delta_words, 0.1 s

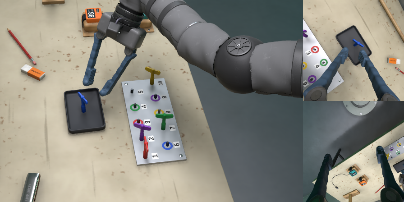R 231 643 1049, 0 100 0, -30 0 -95, 124. L -85 811 837, -38 85 -36, -85 -16 51, 30. Camera 1678, 3 72 70, 100 -5 0

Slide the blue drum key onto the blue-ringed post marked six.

L up 9 tipaway 8 ccw 9 tipright 1
